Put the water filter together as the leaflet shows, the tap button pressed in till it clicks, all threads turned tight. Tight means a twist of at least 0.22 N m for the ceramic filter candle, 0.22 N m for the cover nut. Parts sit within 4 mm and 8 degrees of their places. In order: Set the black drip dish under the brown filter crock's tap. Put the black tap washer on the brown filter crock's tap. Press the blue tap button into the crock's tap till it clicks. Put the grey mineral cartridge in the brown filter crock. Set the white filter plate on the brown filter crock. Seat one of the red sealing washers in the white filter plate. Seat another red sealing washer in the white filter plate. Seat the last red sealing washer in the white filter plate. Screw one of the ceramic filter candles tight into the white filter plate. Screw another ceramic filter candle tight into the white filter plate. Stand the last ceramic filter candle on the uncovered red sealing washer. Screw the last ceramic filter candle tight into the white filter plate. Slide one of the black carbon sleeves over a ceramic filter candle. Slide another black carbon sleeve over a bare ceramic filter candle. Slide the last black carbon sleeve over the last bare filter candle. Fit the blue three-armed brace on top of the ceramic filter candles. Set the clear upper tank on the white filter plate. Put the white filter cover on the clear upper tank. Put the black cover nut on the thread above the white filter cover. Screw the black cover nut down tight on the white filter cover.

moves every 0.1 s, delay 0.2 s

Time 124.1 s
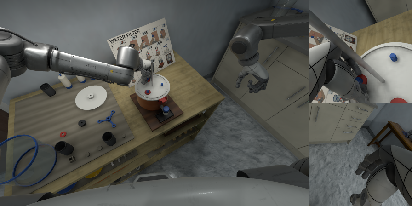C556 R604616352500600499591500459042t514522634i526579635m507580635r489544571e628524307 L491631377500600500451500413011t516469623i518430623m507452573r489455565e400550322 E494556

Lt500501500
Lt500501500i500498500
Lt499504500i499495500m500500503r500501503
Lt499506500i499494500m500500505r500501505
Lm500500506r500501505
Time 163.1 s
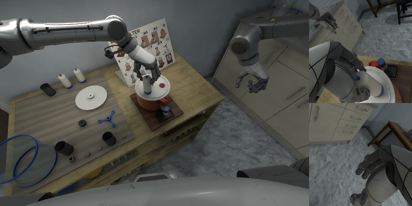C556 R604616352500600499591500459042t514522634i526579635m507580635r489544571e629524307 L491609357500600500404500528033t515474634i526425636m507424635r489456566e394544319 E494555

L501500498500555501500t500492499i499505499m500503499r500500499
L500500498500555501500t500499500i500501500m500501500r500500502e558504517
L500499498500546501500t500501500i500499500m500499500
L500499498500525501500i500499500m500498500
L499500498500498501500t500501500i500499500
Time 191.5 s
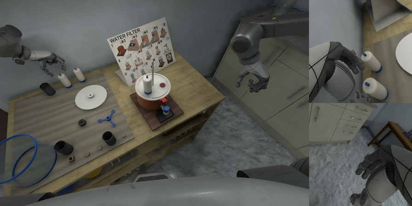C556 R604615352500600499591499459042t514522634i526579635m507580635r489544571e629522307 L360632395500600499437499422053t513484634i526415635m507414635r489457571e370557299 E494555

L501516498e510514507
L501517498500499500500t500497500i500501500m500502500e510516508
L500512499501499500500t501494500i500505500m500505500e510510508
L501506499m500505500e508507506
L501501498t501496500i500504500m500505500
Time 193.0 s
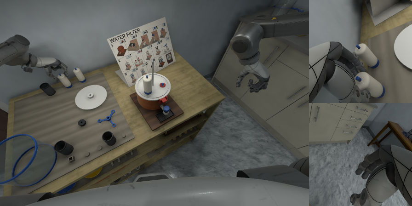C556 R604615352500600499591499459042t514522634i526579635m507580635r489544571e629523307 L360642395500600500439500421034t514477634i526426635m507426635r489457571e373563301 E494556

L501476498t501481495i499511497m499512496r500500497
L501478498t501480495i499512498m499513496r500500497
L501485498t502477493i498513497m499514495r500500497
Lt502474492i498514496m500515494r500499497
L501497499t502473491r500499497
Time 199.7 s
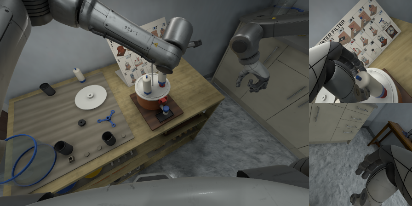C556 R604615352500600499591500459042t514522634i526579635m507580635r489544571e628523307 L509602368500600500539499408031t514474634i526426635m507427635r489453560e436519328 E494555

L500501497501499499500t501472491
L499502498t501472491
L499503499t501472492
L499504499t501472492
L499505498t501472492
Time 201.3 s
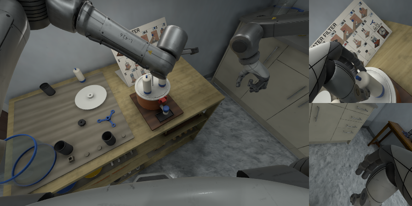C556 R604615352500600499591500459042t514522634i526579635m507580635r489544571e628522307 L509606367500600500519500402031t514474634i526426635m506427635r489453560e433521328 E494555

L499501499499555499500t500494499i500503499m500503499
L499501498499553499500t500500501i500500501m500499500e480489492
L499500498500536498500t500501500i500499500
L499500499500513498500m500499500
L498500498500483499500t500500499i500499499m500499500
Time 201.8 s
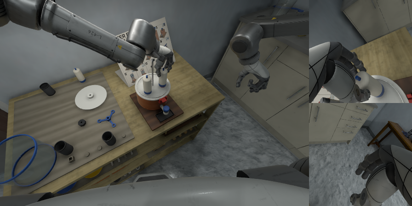C556 R604615352500600499591500459042t514522634i526579635m507580635r489544571e628523307 L510607368499600499429499429034t514476634i526425636m506426635r489453560e415519324 E494555

L498499498500459500500t500502500i500497500m500497500e509518507
L498499499500448500500t499505500i500493500m500493500r500501503
L500499498501445500500t500499500i499498500m501499500r500503511e538504510
L500499498501445501500t501494500m501500500
L500498498501447501500t501494500i499500500m501500500e550502507
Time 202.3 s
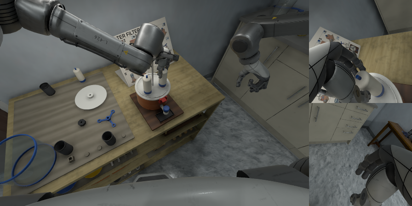C556 R604615352500600499591500459042t514522634i526579635m507580635r489544571e629523307 L509607367502600498476499403043t514479634i526420635m506421635r489454562e418523326 E494556

L500498498501464501500t501495500i500499500
L499498499501487502500i500501500m500502500
L498499500500516501500t500492498i500505500m500506499r500500497
L498499500500541501500t501486497i500508499m499508498e467498496
L497499500500552500500t501484496i499507499m500507498r500500497
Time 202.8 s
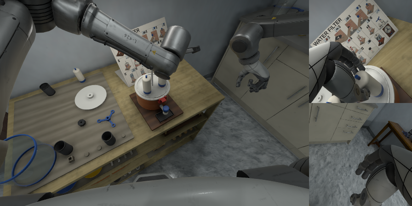C556 R604615352500600499591500459042t514522634i526579635m507580635r489544571e627523307 L509607367501600500534500406037t515474634i525421635m507422635r489456571e435523329 E494556

L498499499500554499500t501488497i499504499m500505498r500500498e457500492
L499499499500555499500t500496499i500501500m500502500r500500501
L499499500500553499500t500501500i500499500m500499500e480488492
L499499500500536499500t500502500
L499498500500513498500i500499500m500499500
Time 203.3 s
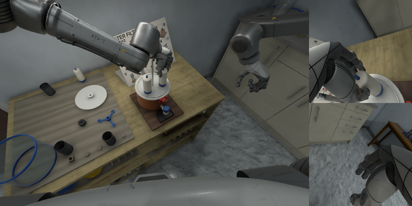C556 R604615352500600499591499459042t514522634i526579635m507580635r489544571e629523307 L509607367499600499441499419034t515473634i525423635m507423635r489456568e416522325 E494555

L499499499500483499500t500501500i500498500m500499500
L498499498500459500500t500502500i500497500m500497500e508519507
L499499498500448499500i500498500e524512509
L500498498501445500500t500499500i500501500m500501500r500500502
L501498498501445501500t501496500i500504500m500504500e548502509
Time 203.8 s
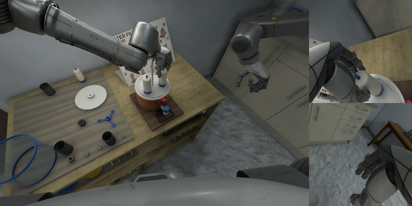C556 R604615352500600499591500459042t514522634i526579635m507580635r489544571e629523307 L509607367501600498457499410040t514476634i525420635m507420635r489456569e415522325 E494555

L501499498501448501500i500504500
L500499498501465502500t501496500i500504500m500505500
Lt500499500i500501500m500501500
L497499498500516501500t500492498i500503499m500504498r500500498e491498499
L498499498500541500500t501485497i499506499m500507498r500500497
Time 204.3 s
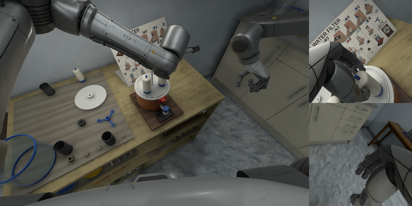C556 R604615352500600499591500459042t514522634i526579635m507580635r489544571e628522307 L509607367501600500537500407035t514474634i525423635m507423636r489456571e434524329 E494556

L498499499500553500500t501484496i499507498m500508497r500500497e457501494
L498499500500555499500t501488497i499506499m500506498r500500498e459500492
L499499499500555499500t500496499i500502499m500502499r500500501
L499499499500553499500t500501500i500499500m500499500r500500502e481489492
L500498499500535498500t500501500i500499500m500499500
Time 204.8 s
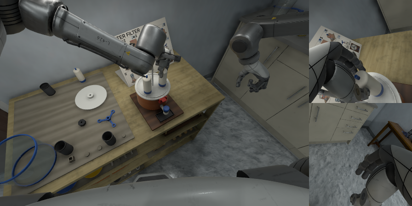C556 R604615352500600499591500459042t514522634i526579635m507580635r489544571e628523307 L509607367500600499459499409033t515473634i525424635m507424635r489456568e419523326 E494556

Lt500501500i500499500m500499500
L499499499500484499500t500501500i500498500m500498500
L498499499500459500500t500502500i500497500m500497500e509517507
L499499499500448500500
L500499498501446500500t500499500i500500501m500501500r500500502e538505510
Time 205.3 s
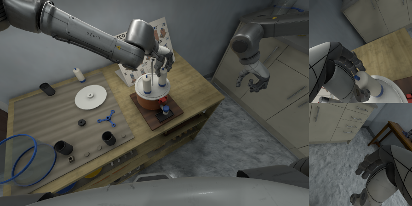C556 R604615352500600499591500459042t514522634i526579635m507580635r489544571e628523307 L509607367500600498440499420038t514475634i525421635m507421635r489456570e413521324 E494556

L500499498501445501500t501496500i500504500m500504500
L500498498501447501500e550501507
L500499497501465501500t500501501i500505500m500504501
L499499498501485502500t500502500i500499500m500504500
L498499499500495502500t500495499i500502499m500502499r500500499
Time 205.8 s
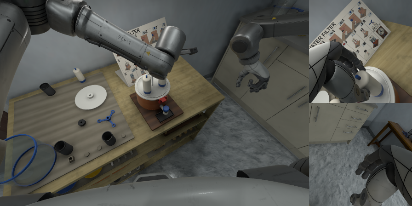C556 R604615352500600499591500459042t514522634i526579635m507580635r489544571e628523307 L509607367502600500532499405036t514475634i526423635m507423635r489456572e431524329 E494556

Lt501488497i499504499m500504498r500500497
Lt501487497i499505499
Lt501489498m500504499r500500497
L499498499500503500500t500489498i500506499m500505499r500500497
L499498499500521499500t500489498r500500497
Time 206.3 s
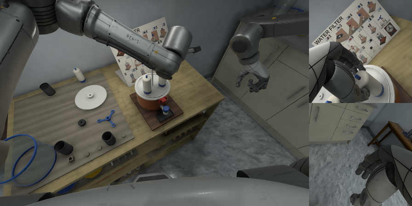C556 R604615352500600499591500459042t514522634i526579635m507580635r489544571e628523307 L509607367501600500540500408033t515474634i525424635m507424635r489456569e436524329 E494556

L499499499500542499500t500488498i500507499m500506498r500500497e463500496
L498499499500552499500t501486497i499507499m500506498r500500497
L499499499500554499500t500488497i499506499e458501492
L500499499500555499500t500496499i500502499m500502499r500500501
L500499499500553499500t500501500i500500499m500499500e480488492
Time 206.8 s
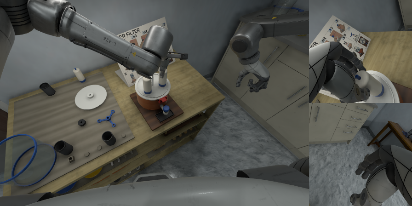C556 R604615352500600499591500459042t514522634i526579635m507580635r489544571e628523307 L509607367500600499478499402033t515473634i526424635m507425635r489456564e423524327 E494556

L500499499500535498500i500499500
Lt500501500i500499500m500499500
L499499498500484499500i500498500m500499500
L498499498500459500500t500502500i500497500m500497500e509519507
L498499498500448500500t500503500m500496500e525512509
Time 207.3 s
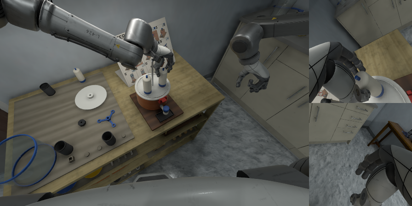C556 R604615352500600499591500459042t514522634i526579635m507580635r489544571e628523307 L509607368500600499428499430037t514476634i526423635m507423635r489456566e413520324 E494556

L500499498500445500500t500499500i500500501m500501500r500501506
L501499498501445500500t501495500i500504500m500504500e547501509
L500499498501447501500i500504500
L499499498501464502500t501495500i500505500m500504500
L499499498500487502500t500499500i500499500m500500501
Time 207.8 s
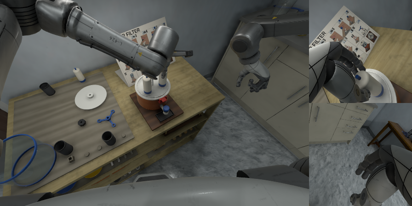C556 R604615352500600499591500459042t514522634i526579635m507580635r489544571e628522307 L509607367502600500517499401036t514475634i526423635m507423635r489457571e426524328 E494555

L498499499500516501500t500494499i499502500m500503499r500499499
L498499499500541500500t501487497i499505499m500506498r500500497e467498496
L498500499500552500500t501483496i499508499m500509497r500500497
L498499499500555500500t501487497i499506499m500506498r500500498e458500492
L499499499500555499500t500496499i500502499m500502499r500500501
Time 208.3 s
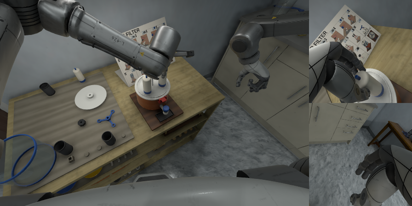C556 R604615352500600499591500459042t514522634i526579635m507580635r489544571e628522307 L509607367500600499499499400033t515473634i525424635m507424635r489457570e427524328 E494555

L499500499500553498500t500501500i500499500m500499500r500500502e480489492
L499499499500536498500t500502500
Li500499500m500499500
L499499499500483499500t500501500i500499500m500499500
L499499499500458500500t500503500i500497500m500497500e509519507
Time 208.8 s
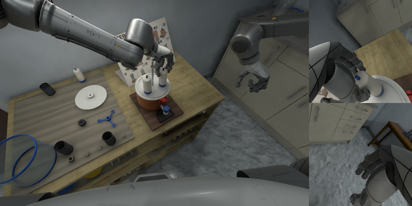C556 R604615352500600499591500459042t514522634i526579635m507580635r489544571e628523307 L509607367500600499426499433036t514475634i526423635m507423635r489457570e414520324 E494555

L499499499500448500500t499504500i500496500m500496500
L500499498501446500500t500498500i500502500m500501500r500500501e538505510
L500499498501445500500t501495500i500505500m500505500
L500499498501447501500i500505500m500505500e549501507
L500499497501464502500t500499500i500505500m500505500
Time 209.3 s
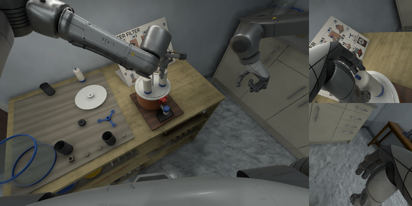C556 R604615352500600499591500459042t514522634i526579635m507580635r489544571e628523307 L509607367502600499497499400040t514477634i526421635m507421635r489457571e421525327 E494555

L499498498501487502500t500497500i500501500m500501500
L498499499500516501500t501491498i499504499m500504498r500500498
L498499499500541500500t501484496i499507498m500507497r500500497
L498499499500552500500t501482495i499508498m500508497r500500497e457501494
L498499500500555500500t501487497i499506499m500506498r500500498
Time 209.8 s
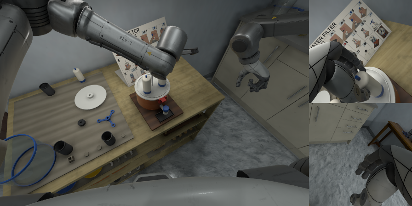C556 R604615352500600499591500459042t514522634i526579635m507580635r489544571e628522307 L509607367501600500519499402034t514475634i526425635m507424635r489457570e431525329 E494555

L499499500500555499500t500496500i499502500m500502500r500500501e466496491
L499499499500553499500t500501500i500499500m500499500r500500502
L499499499500535498500t500501500
Lt500501500i500499500m500499500
L499499499500484499500t500501500i500499500m500499500e501507502
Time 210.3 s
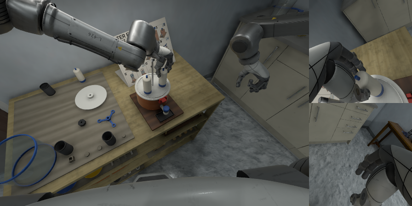C556 R604615352500600499591500459042t514522634i526579635m507580635r489544571e628523307 L509607367499600499429499429035t514475634i526424635m507424635r489457570e414522325 E494555

L498499499500459500500t500503500i500497500m500497500
L499498498500447500500t499504500i500496500m500496500e526514510
L500499498501445500500t500498500i500502500m500501500r500500501
L501499498501445501500t501494500i500505500m500504500e546501509
L500499498500448501500t501494500
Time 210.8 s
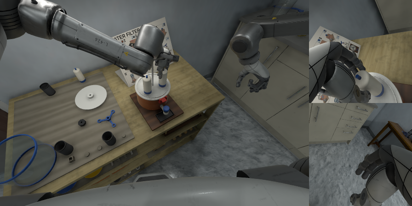C556 R604615352500600499591500459042t514522634i526579635m507580635r489544571e629523307 L509607367502600499477499403042t514479634i526420635m507420635r489457570e417526326 E494555

L500498498501465502500t500499500i500505500m500504500
L499498498501485502500t500497500i499502500m500501500
L498499498500495501500t501490498i499505499m500504499r500500499
L498499498t502483496i499507498m500506498r500500497
Lt502482495i499509497m500508497
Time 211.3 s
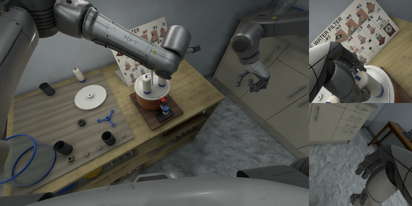C556 R604615352500600499591500459042t514522634i526579635m507580635r489544571e628522307 L509607367501600500539499408035t514475635i526425636m507424635r489457571e434527329 E494555

Lt501482495i499511497m500509497r500500497
L499498499501503500500t501483496r500500497
L499498499501521500500t501483496r500500497e483496498
L499499500500542500500t501483496i498510498r500500497
L498499499500552500500t501482496r500499497e454499493
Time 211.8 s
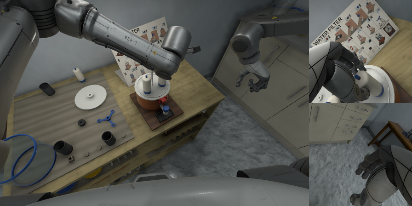C556 R604615352500600499591500459042t514522634i526579635m507580635r489544571e628522307 L509607367501600500534500406032t515473634i527425635m507425635r489457566e434527329 E494556

L498498499500554499500t501486497i498508499m499507498
L499499500499555499500t500495499i500503499m500503499r500500501e465497491
L499499500499553499500t500501500i501500500m501500500
L499499499500536498500m501499500e493487495
L499498499500512498500i500499500m500499500
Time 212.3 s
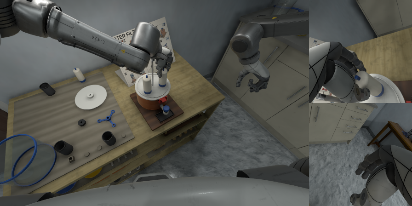C556 R604615352500600499591500459042t514522634i526579635m507580635r489544571e628523307 L509607367499600499441498419033t514474634i526425635m507425635r489456564e415524325 E494555

L499499498500483499500t500501500m500498500
L499499498500459499500t500502500i500497500m500497500e509520507
L499499499501448499500t499505500i499495500m500495500r500500502
L500499498501445500500t500498500i499502500m499501500r500500506e539508511
L501499498500445501500t501494500i499506500m499505500
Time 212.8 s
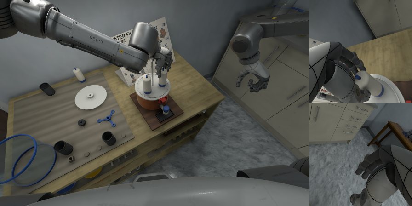C556 R604615352500600499591500459042t514522634i526579635m507580635r489544571e628523307 L509607367501600499457499410039t514477634i527422636m507422635r489456565e414525325 E494555

L501498498500448501500i499506500m500505500r500500504e550500507
L500499497501465502500t500499500i500505500m500505500
L499499498501487502500t500496499i499503499m500501499
L498499499500516501500t501489497i499506498m500504498r500500498
L498499499500541500500t502481496i499508498m500506498r500500497
